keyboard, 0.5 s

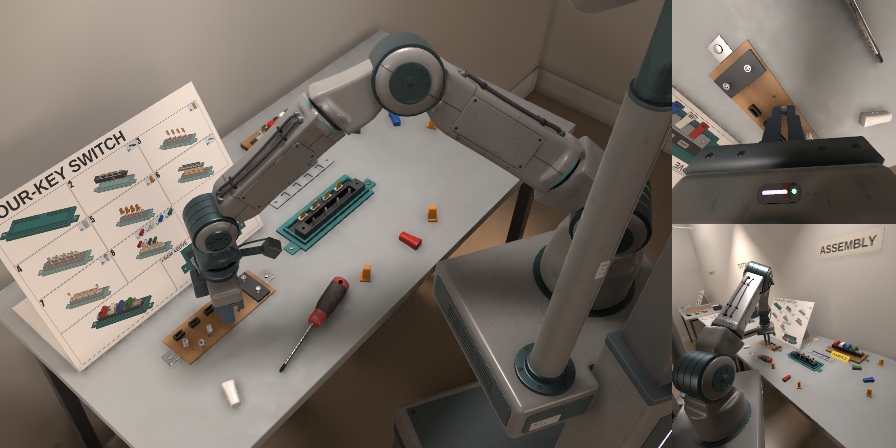R -177 1051 741, 0 100 -1, 32 -1 -95, 9. Base. Camera 1076, 0 75 67, 100 -1 0

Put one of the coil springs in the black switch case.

> d1 r10 w2 x2
